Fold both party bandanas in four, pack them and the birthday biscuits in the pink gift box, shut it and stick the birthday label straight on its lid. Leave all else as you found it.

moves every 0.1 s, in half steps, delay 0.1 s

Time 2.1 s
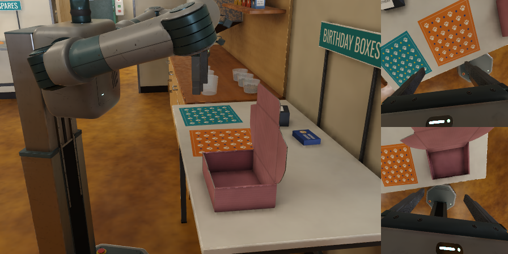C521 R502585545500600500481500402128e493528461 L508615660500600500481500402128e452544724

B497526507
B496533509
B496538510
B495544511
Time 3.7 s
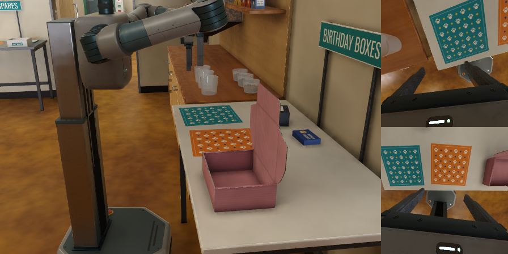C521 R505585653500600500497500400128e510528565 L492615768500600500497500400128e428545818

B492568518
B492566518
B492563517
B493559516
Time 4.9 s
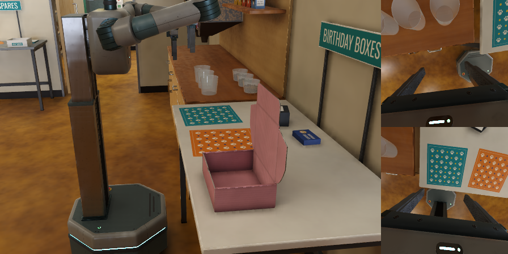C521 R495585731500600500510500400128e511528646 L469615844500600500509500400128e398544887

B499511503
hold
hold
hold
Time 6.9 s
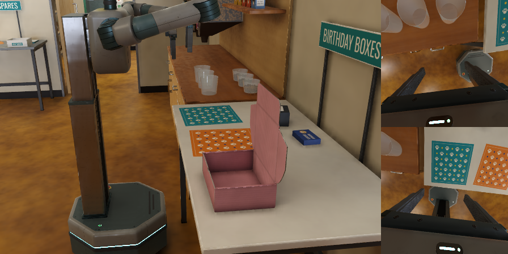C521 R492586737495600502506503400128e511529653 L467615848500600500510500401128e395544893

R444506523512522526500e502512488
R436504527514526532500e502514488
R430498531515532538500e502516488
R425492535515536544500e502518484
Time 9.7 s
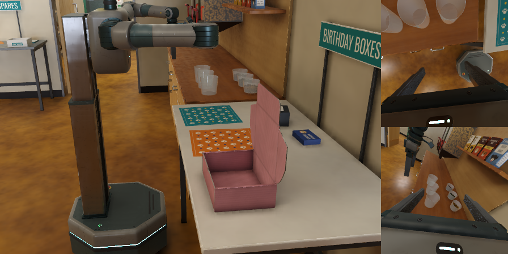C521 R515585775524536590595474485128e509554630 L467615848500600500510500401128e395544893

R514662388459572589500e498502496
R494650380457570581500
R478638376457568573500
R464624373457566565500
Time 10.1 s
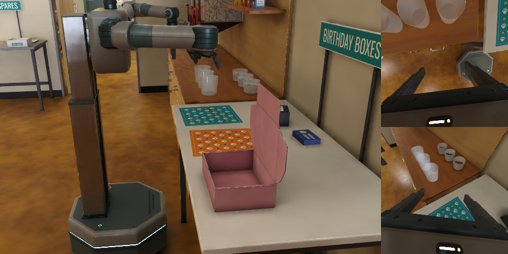C521 R518613756529570565583516446128e508556628 L467615848500600500510500401128e395544893

R454606373457562557500
R446586377459556551500
R444570385459550543500
R444556393463544537500
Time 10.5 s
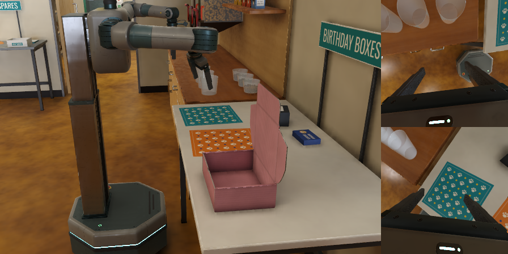C521 R510632734519592535549522416128e508558627 L467615848500600500510500401128e395544893

R447542405464538531500
R451530415468532526500
R457522427472526520500
R463514441476522516500e502506502
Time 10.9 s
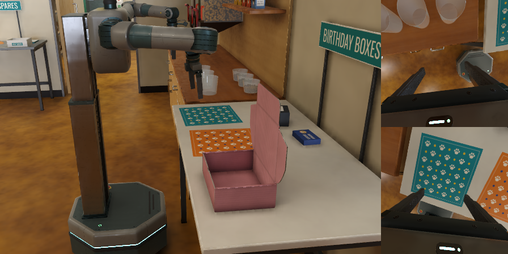C521 R501640718507599512525510404128e508558627 L467615848500600500510500401128e395544893

R471510452482516512500e498508502
R478504466486512508500e502508502
R488500480
R492502490496502502500
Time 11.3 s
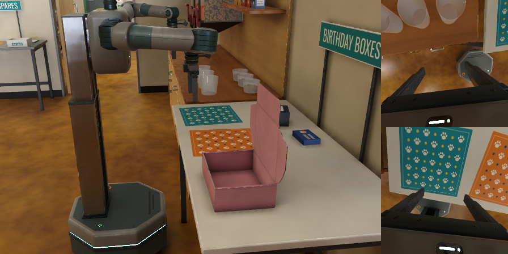C521 R496641710501600501515501401128e508559626 L467615848500600500510500401128e395544893

hold
hold
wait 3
R498498496
R496498496
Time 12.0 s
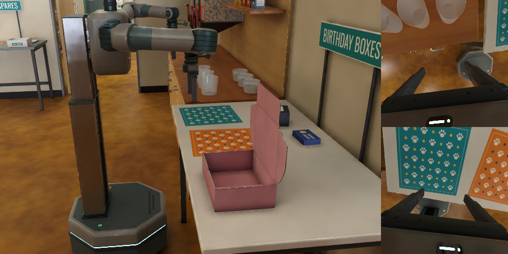C521 R496642710500600500515500401128e508559627 L467615848500600500510500401128e395545893

hold
hold
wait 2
L498498496498498500500
L498502488494496500500
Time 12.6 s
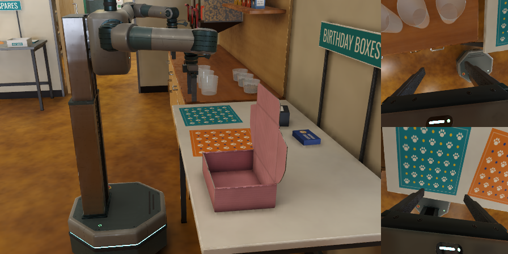C521 R496642709500600500515500401128e508559627 L467615848500600500510500401128e395545893

L500506478490492498500
L504508468484488498500e498510502
L505510458476482498500e494514502
L509510446470476498500e496522502
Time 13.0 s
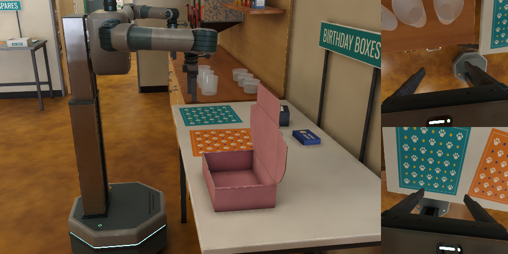C521 R496642709500600500515500401128e508559627 L468617843500600491517491402128e394548893

L515510434464472499500e494534504
L519508424458468499500e494542502
L525504414450462501500
L533496406444458503500e498556502
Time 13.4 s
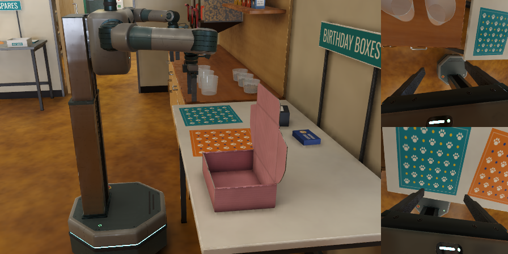C521 R496641709500600500515500401128e508559627 L471619833504596471532471410128e394553893

L540488397438454507500e502558502
L550476395434450511500e508560498
L560464393428448515500e514572496
L572450393422446519500e518582494
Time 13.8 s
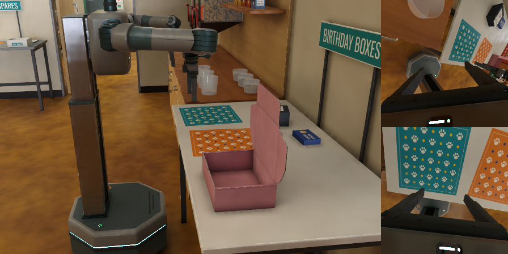C521 R496641709500600500515500401128e508559627 L478617815513579440557445439128e393563893

L583440399416444525500e524588490
L595430407412442533500e534592485
L605424418409444541500e542588483
L615422428407446549500e554592477
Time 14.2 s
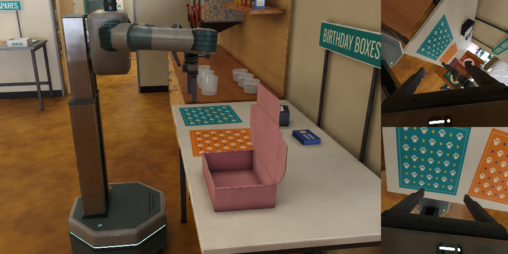C521 R496642709500600500515500401128e508559627 L493607798527546415579439492128e397577892

L625424440403448555500e562588473
L633432450403450563500e572586467
L641448458403454571500e581580463
L645466460403458579500e591574457
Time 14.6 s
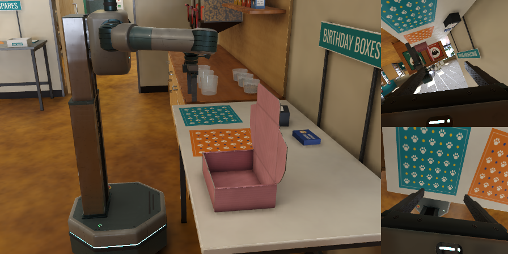C521 R496642709500600500515500401128e508559627 L515594788545507411588481544128e407592888

L649490458405464585500e601566451
L649514452407466589500e609556444
L643542440413470595500
L635570426421472599500
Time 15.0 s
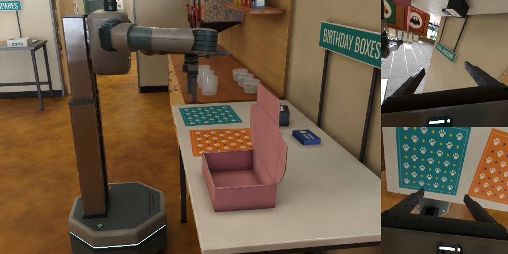C521 R496642709500600500515500401128e508559627 L542593781565488425568553551128e424603880

L621594412430474603500
L603614398438474605500e633504424
L578630389448474607500e633486422
L554642385460472607500e633470420
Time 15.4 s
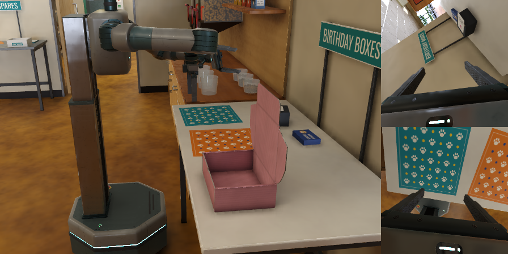C521 R496642709500600500515500401128e508559627 L564613763579509439505598520128e451608864

L528652390472468604500e631458414
L509640412477464598500e617452418
L503608450473458590500e595448433
L504574484467450582500e571448449
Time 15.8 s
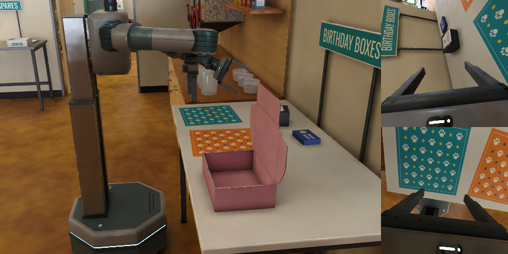C521 R496642709500600500515500401128e508559627 L569638747574546450446584497128e471602851

L504554502463444577500e559446459
L498544508465442573500e553448461
L492538510469440568500e549450461
L486532514475436568500e547444461
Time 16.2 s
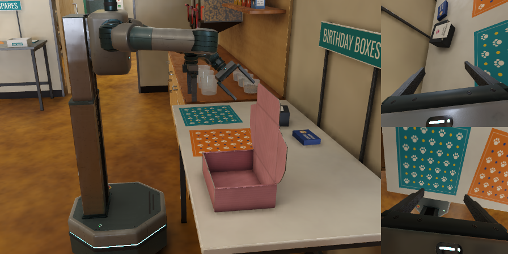C521 R496642709500600500515500401128e508559627 L569646748565565461424553463128e478595846

L478526520481434566500e547438459
L472518522485434562500e543436461
L466510524489436558500e539438463
L464502523493438552500e535440463
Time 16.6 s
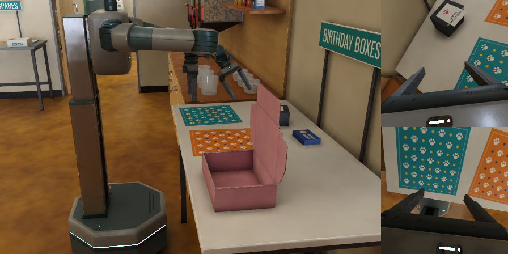C521 R496642709500600500515500401128e508559627 L565651751546585475434514426128e487582838

L460496523495438548500e531442466
L460490521499442544500e527446466
L460484521501444540500e524452468
L460480519503448536500e523454466
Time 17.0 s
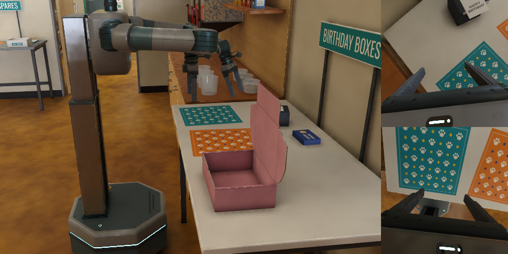C521 R496642709500600500515500401128e508559627 L559651755530594486460498408128e491575835

L462476517504452532500e520456470
L462476515504456530500e516460474
L466474511504460526500e516464472
L468476510504464522500e512468478
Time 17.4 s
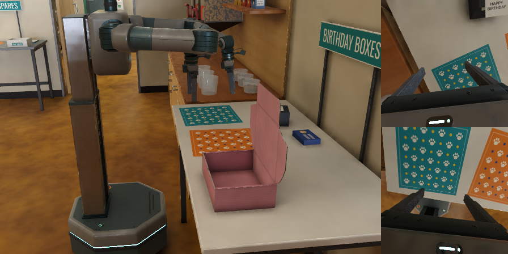C521 R496642709500600500515500401128e508559627 L553647758514599494489495401128e494567830

L474476508506470518500e512474476
L476478506506476514500e508478482
L480482504504480512500e506484486
L484486504502484510500e504488490
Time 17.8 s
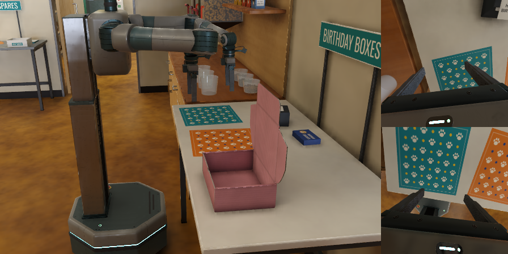C521 R496641709500600500515500401128e508559627 L549643759504600499508498400128e495561827

L488490504502488506500
L492494502502494504500
hold
L498498500
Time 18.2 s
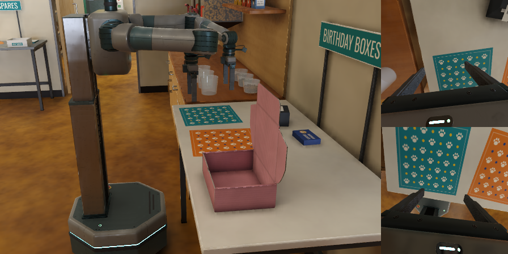C521 R496642709500600500515500401128e508559627 L547642759500600500514500401128e496559826

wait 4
L496496500
hold
L496496502
hold
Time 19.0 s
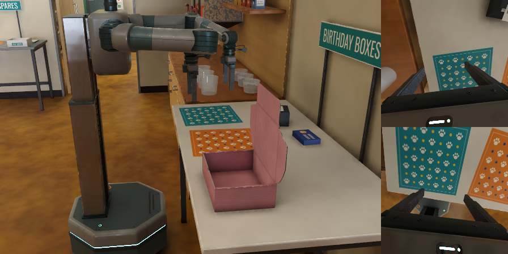C521 R496642709500600500515500401128e508559627 L547642759500600500514500401128e496559826

hold
hold
R494522528500502500472 L502522472500500500472
R491546556500502500460 L505544446500500500460
R487566578500500500462 L507564422500500500460
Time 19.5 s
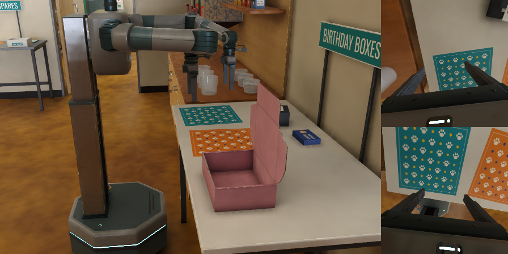C521 R496642710500600500514500401111e508560628 L547642759500600500514500401128e496559825

R487568580500500500460 L511568422500500498460
R485568580500500500472 L509568420e519546418
R485562576 L507562426e515542422
R489542554 L503542446498500498460
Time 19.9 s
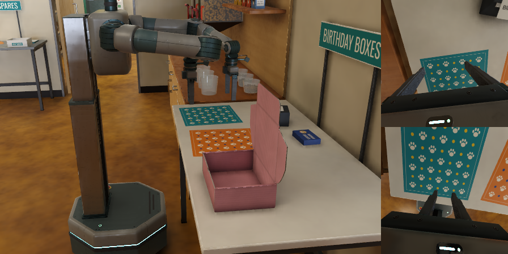C521 R494654723499600500514500401045e512570643 L549654745500600500514500401120e500567812

R494520528 L502520472498500498460
L500504494500500500460
L498498500500500500489
hold
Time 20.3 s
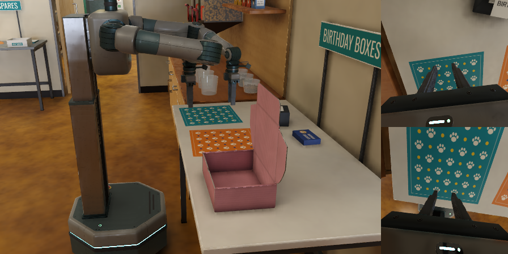C521 R493660730500600500514500401045e513574651 L550660738500600500514500401046e501571805

hold
L498498500
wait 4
R498498502
hold
hold
